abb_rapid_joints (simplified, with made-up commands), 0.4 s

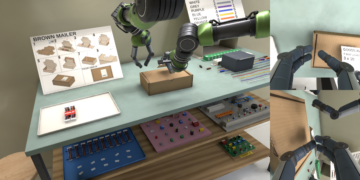R joints -48 3 77 -25 -64 61, 518 51 128, 92 -9 -38, 38 -3 93, 0, tips 0 -5 144, 12 7 146, -12 7 145. L joints 0 20 66 40 -90 84, 579 149 124, 0 0 -100, -9 -100 0, 12, tips 0 15 145, 12 -14 146, -12 -14 147. Torso joints 809. Base. Camera -229 453 443, 84 -27 -47, -34 -94 -8
T_ROB_R: MoveAbsJ [-48.3,2.8,76.6,-24.8,-64.3,61.5], v10, fine, tool0;
T_ROB_R: g_MoveTo 0.0;
T_ROB_R: Set_thumb [0.0,-5.3,143.5];
T_ROB_R: Set_index [11.5,6.7,145.8];
T_ROB_R: Set_middle [-11.5,6.5,145.4];
T_ROB_L: MoveAbsJ [-0.3,20.1,65.6,39.7,-89.8,83.8], v10, fine, tool0;
T_ROB_L: g_MoveTo 11.7;
T_ROB_L: Set_thumb [0.0,15.2,145.3];
T_ROB_L: Set_index [11.5,-13.5,146.3];
T_ROB_L: Set_middle [-11.5,-13.8,146.8];
Set_torso [808.8];
Set_base [0.0,0.0,0.0];

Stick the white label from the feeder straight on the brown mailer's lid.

T_ROB_R: MoveAbsJ [-48.9,3.1,76.2,-24.9,-64.2,61.8], v20, fine, tool0;
T_ROB_R: Set_thumb [0.0,5.7,138.5];
T_ROB_R: Set_index [11.5,-5.3,139.8];
T_ROB_R: Set_middle [-11.5,-4.1,140.2];
T_ROB_L: MoveAbsJ [-0.2,20.1,65.7,39.8,-89.8,83.8], v10, fine, tool0;
T_ROB_L: g_MoveTo 11.5;
T_ROB_L: Set_thumb [0.0,14.8,145.7];
T_ROB_L: Set_index [11.5,-13.3,146.0];
T_ROB_L: Set_middle [-11.5,-14.1,146.9];
Set_base [0.1,0.1,0.0];
